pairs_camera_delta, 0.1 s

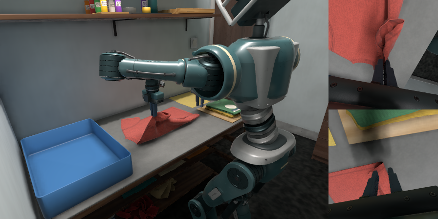R 227 -32 1265, 5 92 40, 69 25 -68, 23. L -52 21 1003, 4 91 40, 69 27 -67, 4. Base. Camera 570, -4 -92 -40

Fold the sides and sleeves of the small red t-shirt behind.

R: position x=-1 y=-6 z=-3 rotation rx=-0.1 ry=+0.0 rz=+0.0 grip=+3 | L: position x=+3 y=-7 z=-7 rotation rx=+0.0 ry=+0.0 rz=+0.0 grip=+2 | base forward=+0 left=+0 turn_left=+0.0
